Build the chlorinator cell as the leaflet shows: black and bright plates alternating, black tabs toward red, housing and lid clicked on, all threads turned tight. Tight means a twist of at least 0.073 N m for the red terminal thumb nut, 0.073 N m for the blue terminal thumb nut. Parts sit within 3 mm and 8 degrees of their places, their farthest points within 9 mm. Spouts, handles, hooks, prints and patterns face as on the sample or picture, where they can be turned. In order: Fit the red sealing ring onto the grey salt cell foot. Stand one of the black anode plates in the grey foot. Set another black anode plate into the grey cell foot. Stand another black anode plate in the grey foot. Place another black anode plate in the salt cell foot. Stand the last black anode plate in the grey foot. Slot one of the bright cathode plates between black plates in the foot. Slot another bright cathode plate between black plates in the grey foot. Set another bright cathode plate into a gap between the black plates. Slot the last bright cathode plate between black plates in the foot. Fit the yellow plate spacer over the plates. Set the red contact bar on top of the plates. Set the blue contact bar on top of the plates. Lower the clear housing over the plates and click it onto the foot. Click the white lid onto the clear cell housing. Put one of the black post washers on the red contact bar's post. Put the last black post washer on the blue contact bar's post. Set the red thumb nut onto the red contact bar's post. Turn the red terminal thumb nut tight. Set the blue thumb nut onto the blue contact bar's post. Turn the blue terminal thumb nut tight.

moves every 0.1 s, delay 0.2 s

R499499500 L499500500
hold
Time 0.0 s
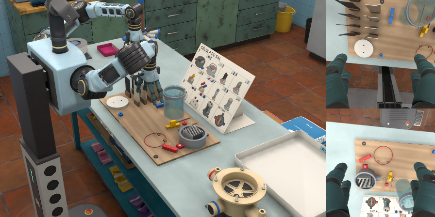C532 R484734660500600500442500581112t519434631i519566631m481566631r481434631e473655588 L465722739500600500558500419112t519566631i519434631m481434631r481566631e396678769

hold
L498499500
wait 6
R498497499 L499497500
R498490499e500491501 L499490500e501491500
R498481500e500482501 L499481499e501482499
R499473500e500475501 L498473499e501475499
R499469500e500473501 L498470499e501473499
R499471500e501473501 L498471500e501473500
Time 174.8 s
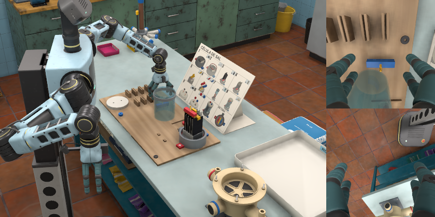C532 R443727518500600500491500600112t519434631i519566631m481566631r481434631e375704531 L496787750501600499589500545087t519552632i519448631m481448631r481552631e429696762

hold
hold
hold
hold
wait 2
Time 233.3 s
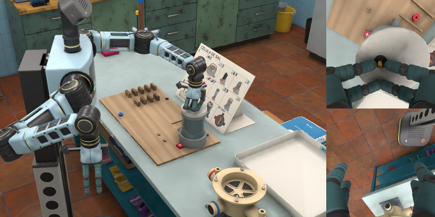C532 R443727517500600500491500600112t519434631i519566631m481566631r481434631e375704531 L534757663500600500547500588010t519513608i519486608m481494608r481506608e477694712

Lt500499500i500502499m500502499r500498499
Lt500501500i500499500m500499500r500501500
Lt500503500i500497500m500497500r500503500
Lt500505500i500495500m500495500r500505500
Lt500510500i500490501m500485500r500515500
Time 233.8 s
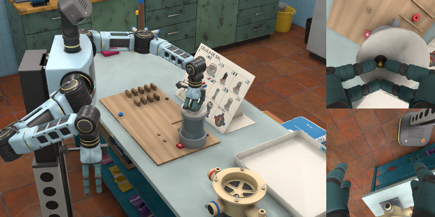C532 R443727517500600500491500600112t519434631i519566631m481566631r481434631e375704531 L534757663500600500547500588010t519513609i519486608m481494609r481507609e477694713

Lt500507500i500493500m500486500r500514500
Li500495500m500489500r500511500
Li500498500
hold
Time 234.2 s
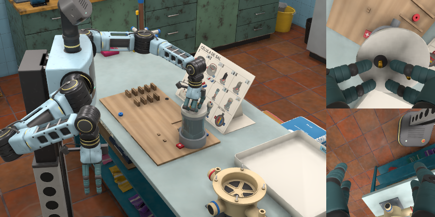C532 R443727517500600500491500600112t519434631i519566631m481566631r481434631e375704531 L534757663500600500547500588024t519520609i519480609m481485609r481515609e477694713

hold
L499494501
L499485501
L497475506500499500500
L496468514500498500500
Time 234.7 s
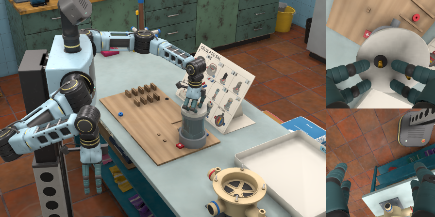C532 R443727517500600500491500600112t519434631i519566631m481566631r481434631e375704531 L534757663500600500547500588029t519523609i519477609m481477609r481523609e477694713

L492476530500495500500
L488492546500491500500
L485508559500489500500
L484519565500487500500
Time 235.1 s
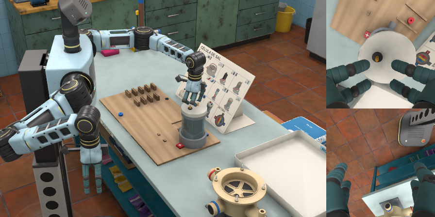C532 R443727517500600500491500600112t519434631i519566631m481566631r481434631e375704531 L534749666500600500545499589029t519523609i519477609m481477609r481523609e476690717

L483525566500487500500
L483528565500487501500
L483531565500487501500
L483532564500487501500
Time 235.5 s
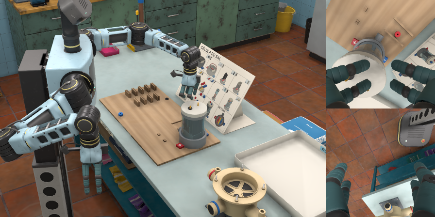C532 R443727518500600500491500600112t519434631i519566631m481566631r481434631e375704531 L529753685501600500533500594029t519523609i519477609m481477609r481523609e469692732

L483533564500487500500
L484533563500487500500
L484534563500487500500
L484534563500487500500
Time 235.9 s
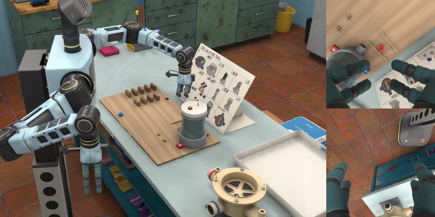C532 R443727517500600500491500600112t519434631i519566631m481566631r481434631e375704531 L524763705500600500520500598029t519523609i519477609m481477609r481523609e459696744

L484534563501487500500
L484534562501487500500
L484535562501487500500
L484535562500487500500
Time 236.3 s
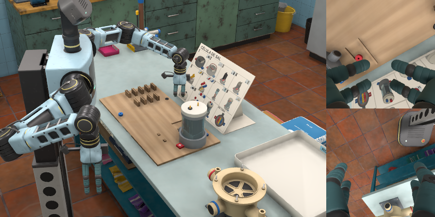C532 R443727518500600500491500600112t519434631i519566631m481566631r481434631e375704531 L520774724500600499506501600029t519523609i519477609m481477609r481523609e451699751

L484535563500487499500e485506508
L484534563500487499500
L485532559501487499500
L486529554501488500500
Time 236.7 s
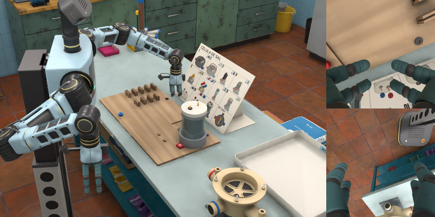C532 R443727518500600500491500600112t519434631i519566631m481566631r481434631e375704531 L515785744500600499491501600029t519523609i519477609m481477609r481523609e445702754

L489524544501490500500
L491518534501493499500
L494511522
hold
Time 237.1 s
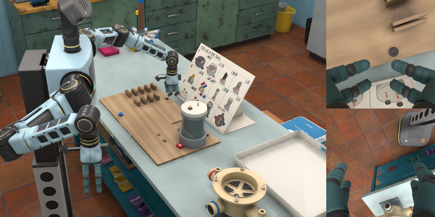C532 R443727518500600500491500600112t519434631i519566631m481566631r481434631e375704531 L511795762500600499478501598029t519523609i519477609m481477609r481523609e443705755

L498502504501499500500
hold
L499500500
hold
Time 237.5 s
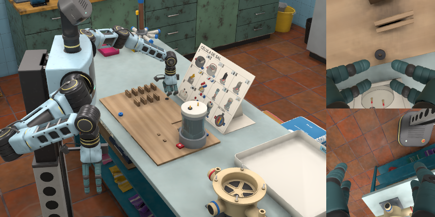C532 R443727518500600500491500600112t519434631i519566631m481566631r481434631e375704531 L510798767500600500475500597029t519523609i519477609m481477609r481523609e443706754

hold
L500504499
L500511499
L500516499499500500500
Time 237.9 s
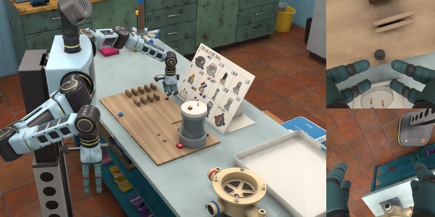C532 R443727518500600500491500600112t519434631i519566631m481566631r481434631e375704531 L510798767500600500475500597029t519523609i519477609m481477609r481523609e443706754

L500518500
L500516499
L500513499
L499509499
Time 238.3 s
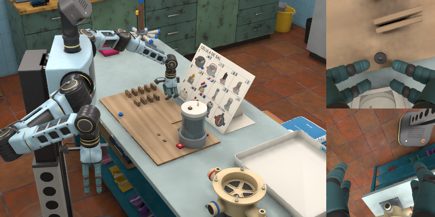C532 R443727518500600500491500600112t519434631i519566631m481566631r481434631e375704531 L510803767500600499475500597029t519523609i519477609m481477609r481523609e445709752

hold
hold
hold
hold
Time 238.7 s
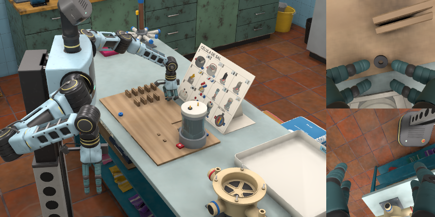C532 R443727518500600500491500600112t519434631i519566631m481566631r481434631e375704531 L510805767500600499475501597029t519523609i519477609m481477609r481523609e446711750

Lt500496500i500505500m500505500r500495500
hold
Lt500496500r500495500
Lt500496501i500504501m500505500r500495500
Lt500496501i500504501m500505500r500495500
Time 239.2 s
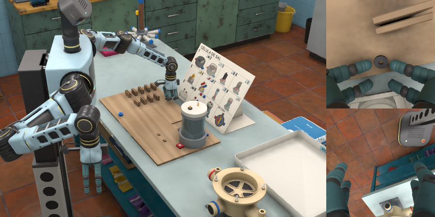C532 R443727518500600500491500600112t519434631i519566631m481566631r481434631e375704531 L510805767500600499475500597023t519520608i519481608m481481609r481519609e447711750

Lt500496500i500504500m500505500r500495500
Lt500495500i500505500m500505500r500495500
Lt500497500i500505500m500505500r500495500
Lt500501500i500499500m500505500r500495500
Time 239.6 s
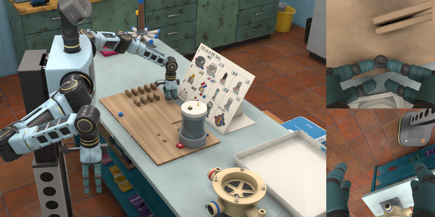C532 R443727518500600500491500600112t519434631i519566631m481566631r481434631e375704531 L510805767500600499475500597015t519515609i519484609m481486609r481514609e447711750

Li500499500m500505500r500495500
Lt500501500m500505500r500495500
Lm500505500r500495500
Lt500499500i500502500m500501499r500499499
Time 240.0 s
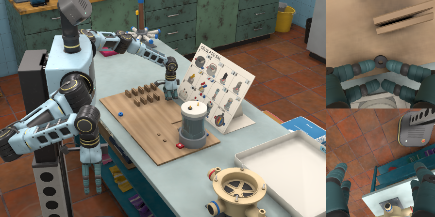C532 R443727517500600500491500600112t519434631i519566631m481566631r481434631e375704531 L510805767500600499475500597014t519515608i519485609m481492609r481508609e447711750

Lt500498499i500504498m500502497r500498497
L499499500
L499494500t500497499i500504498r500497497
L499488500m500502498
L500480499i500503499m500503498
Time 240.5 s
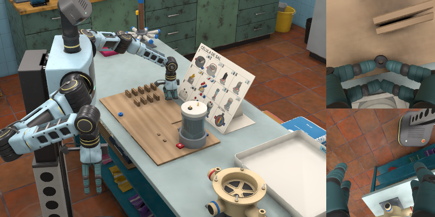C532 R443727518500600500491500600112t519434631i519566631m481566631r481434631e375704531 L510805767500600499475500597012t519514608i519486607m481493608r481506608e447711750

L502474494i500504498r500497498
L507471480500499500500t500498499
L513470466
L517469453i500504498m500503498
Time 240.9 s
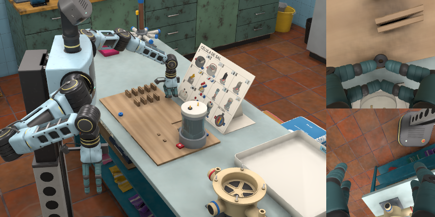C532 R443727518500600500491500600112t519434631i519566631m481566631r481434631e375704531 L510801766500600500475500597011t519514608i519487608m481494607r481506608e445708753

L520468446
L521467443
L521466442
L521466441500499500500
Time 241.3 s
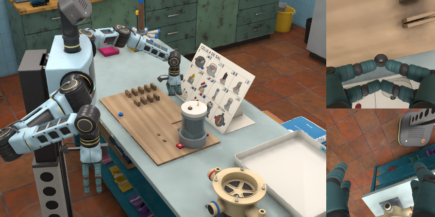C532 R443727518500600500491500600112t519434631i519566631m481566631r481434631e375704531 L515791754500600500474500596011t519514608i519487608m481494607r481506608e445704753

L521466441e523489485
L522466441
L522467441
L522467441
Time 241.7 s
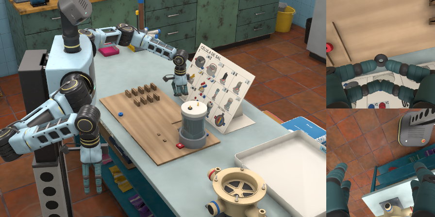C532 R443727518500600500491500600112t519434631i519566631m481566631r481434631e375704531 L522781736500600500473500596011t519514608i519487608m481494607r481506608e451701750

L521467442
L521466442
L521467442500499500500
L522467442
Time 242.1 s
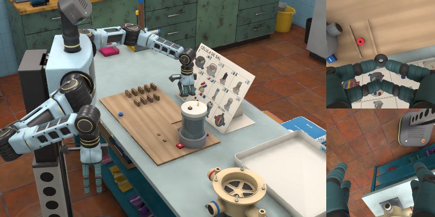C532 R443727518500600500491500600112t519434631i519566631m481566631r481434631e375704531 L529772719500600500473500596011t519514608i519487608m481494607r481506608e460698743

L522467441
L522468441
L521470442
L519474446
